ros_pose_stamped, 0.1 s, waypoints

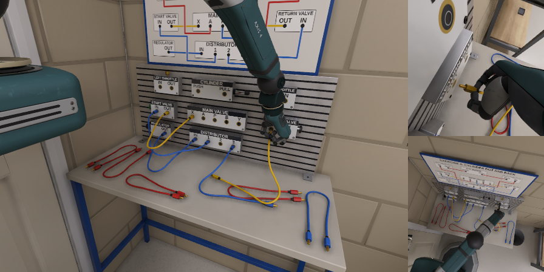R 681 -266 147, 36 47 -80, -1 -86 -51, 0, tips 17 36 106, 19 56 108, 6 45 62. Camera -61 -391 466, 82 42 -39, 47 -88 2
pose: {position: {x: 0.6810, y: -0.2658, z: 0.1475}, orientation: {x: -0.948, y: 0.053, z: -0.174, w: 0.260}}
gripper: {position: 0.0000}
thumb: {thumb_x: 0.0171, thumb_y: 0.0356, thumb_z: 0.1060}
index: {index_x: 0.0186, index_y: 0.0558, index_z: 0.1076}
middle: {middle_x: 0.0064, middle_y: 0.0450, middle_z: 0.0623}

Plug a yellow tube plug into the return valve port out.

pose: {position: {x: 0.6903, y: -0.2657, z: 0.1474}, orientation: {x: -0.949, y: 0.053, z: -0.174, w: 0.259}}
gripper: {position: 0.0007}
thumb: {thumb_x: 0.0207, thumb_y: 0.0561, thumb_z: 0.0931}
index: {index_x: 0.0230, index_y: 0.0369, index_z: 0.0944}
middle: {middle_x: 0.0064, middle_y: 0.0443, middle_z: 0.0628}
